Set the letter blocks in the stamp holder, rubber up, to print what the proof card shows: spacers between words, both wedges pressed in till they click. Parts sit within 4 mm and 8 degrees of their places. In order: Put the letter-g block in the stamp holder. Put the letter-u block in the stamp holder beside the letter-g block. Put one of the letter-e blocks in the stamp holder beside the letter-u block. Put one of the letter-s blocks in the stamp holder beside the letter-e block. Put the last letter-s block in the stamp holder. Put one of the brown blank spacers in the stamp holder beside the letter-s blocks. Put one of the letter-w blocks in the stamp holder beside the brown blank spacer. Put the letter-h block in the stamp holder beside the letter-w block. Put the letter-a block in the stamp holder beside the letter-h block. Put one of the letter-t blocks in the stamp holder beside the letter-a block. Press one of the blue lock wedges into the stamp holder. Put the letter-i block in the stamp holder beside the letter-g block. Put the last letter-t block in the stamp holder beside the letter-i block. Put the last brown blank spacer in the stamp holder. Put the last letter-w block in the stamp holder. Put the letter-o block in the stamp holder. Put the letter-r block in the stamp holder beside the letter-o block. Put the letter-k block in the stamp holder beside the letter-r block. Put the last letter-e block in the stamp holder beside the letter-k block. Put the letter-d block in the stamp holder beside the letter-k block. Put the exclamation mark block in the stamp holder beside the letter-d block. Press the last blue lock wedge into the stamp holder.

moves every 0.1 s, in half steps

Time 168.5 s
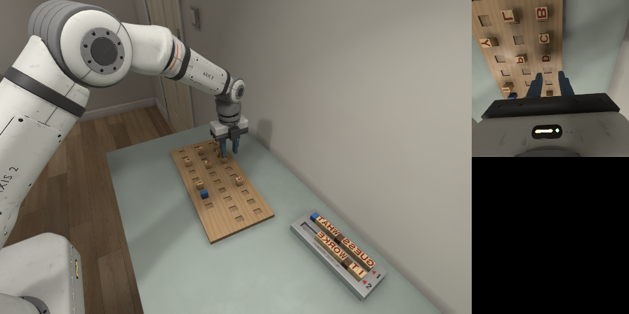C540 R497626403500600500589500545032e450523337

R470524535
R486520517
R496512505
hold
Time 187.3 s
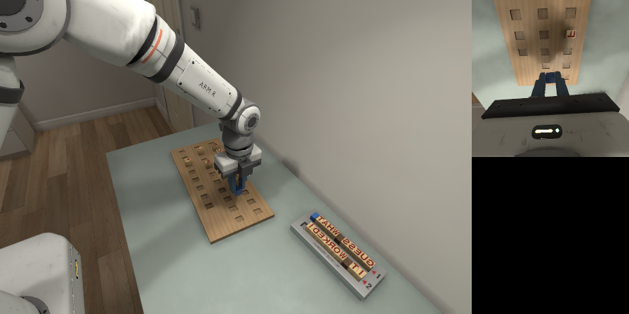C540 R507621357499600500587501550019e451504311

R602500460501494498500
R602500462
R602500460501496498500
R602500460501494498500
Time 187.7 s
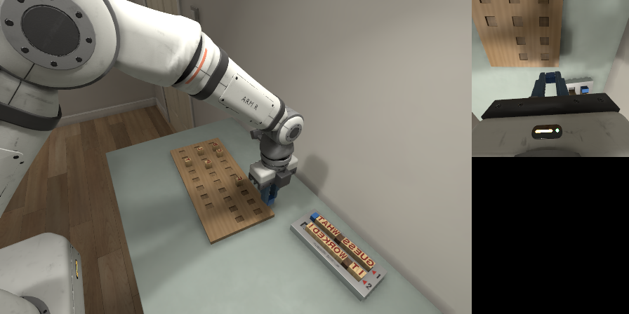C540 R528621349500600500585500553019e462511309

R600502462501494498500
R590508467498494499500
R573516472
R550520482501496498500
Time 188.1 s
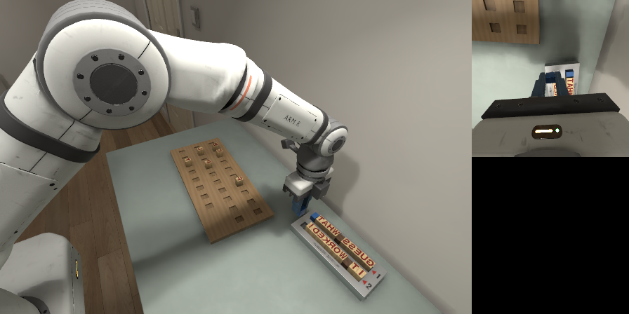C540 R546623342500600500583501556019e473520306

R526522489
R509516497
hold
hold
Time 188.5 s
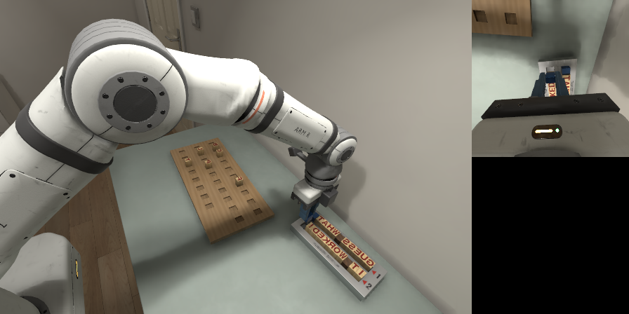C540 R550626341500600500582499557019e476523306

hold
R500514500
R500526500
R500532500
R500526500
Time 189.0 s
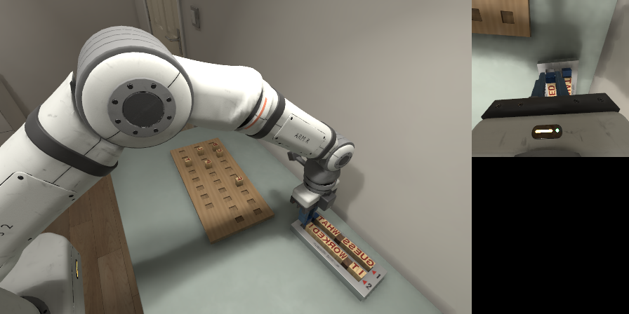C540 R550630341500600500582499557019e477524307

R498522499
R498522499
R500518500
R500512500
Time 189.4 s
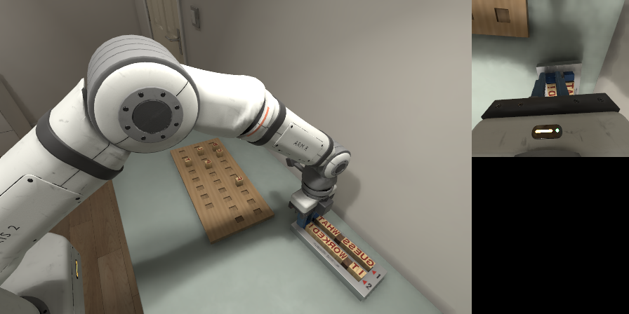C540 R550635341500600501582499557019e478527307

hold
hold
R500510500
R500514500
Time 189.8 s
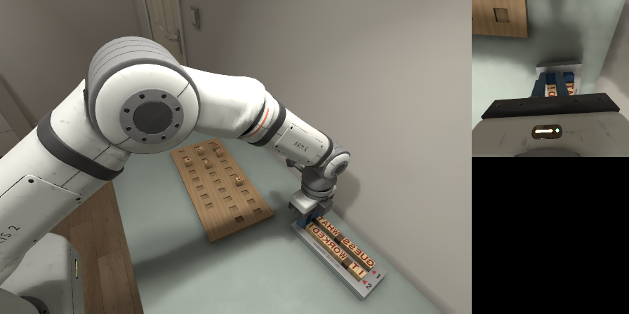C540 R550635341501600501582499557019e478527307

R500518500
R500520500
hold
R501518498
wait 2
R501510498
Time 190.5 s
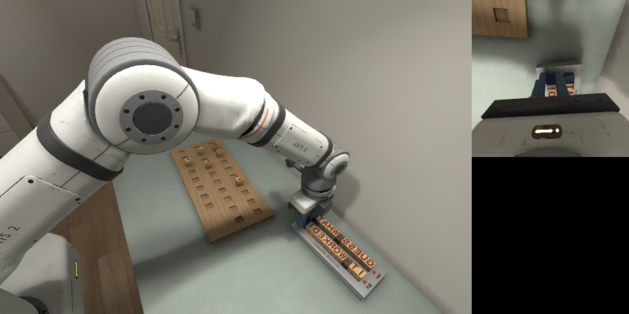C540 R550635341501600501582499557019e478527307

R501502498
R501498498
R501496498
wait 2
R501496498500500500510
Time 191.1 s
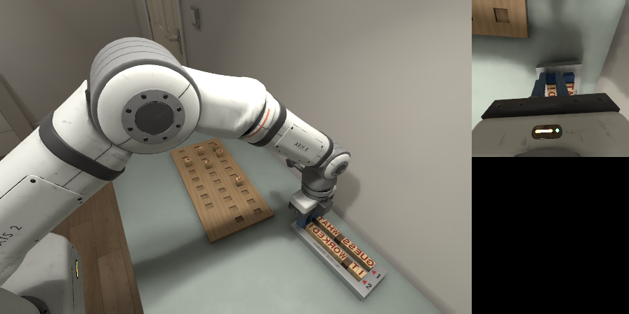C540 R550635341500600500582500557019e478527307

R501496498500500500504
hold
hold
R500488500500500500504
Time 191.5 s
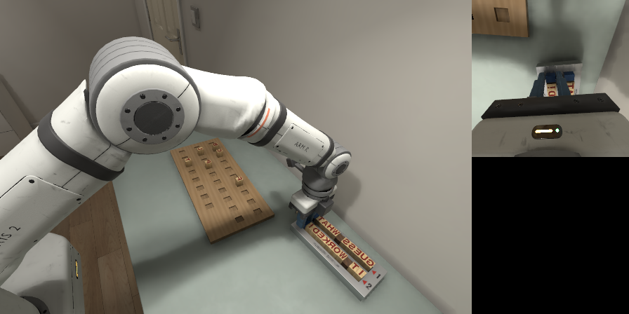C540 R550635341500600500582500557023e478527307

R500470500
R496440499
R490414497
R478400489
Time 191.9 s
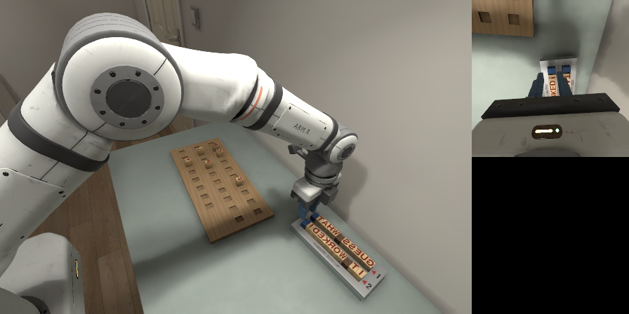C540 R549621340500600501582500557027e475521306

R458402479
R440414471
R429424465
R429438465
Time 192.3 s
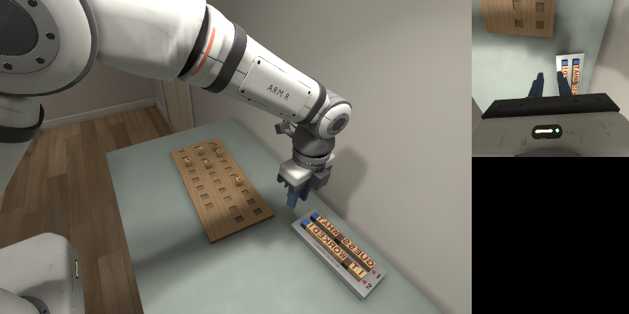C540 R536604335500600501582499557027e462507300

R437450468
R451464476
R469476486
R483486493
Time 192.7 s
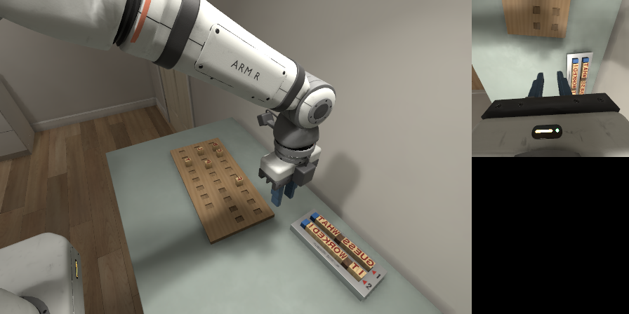C540 R527598330500600501582499557027e452498295

hold
hold
hold
hold
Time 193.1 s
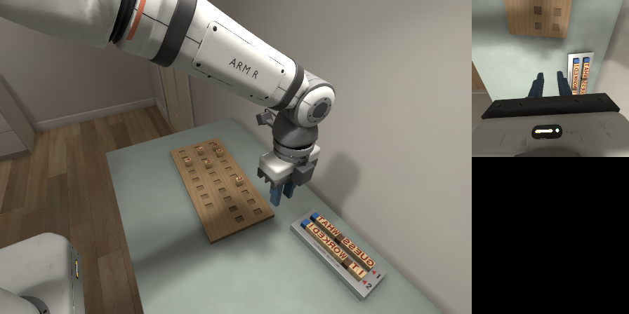C540 R527597330500600500582500557027e451498294

hold
hold
hold
hold
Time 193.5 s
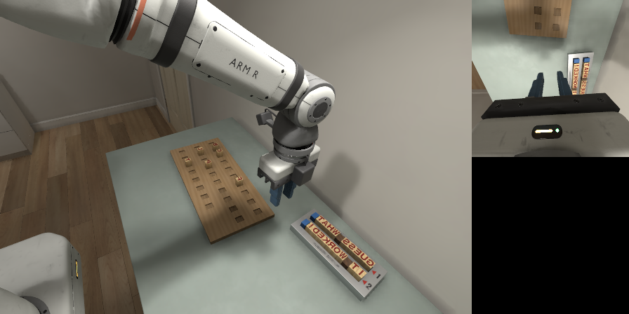C540 R527597330500600500582500557027e451498294

done
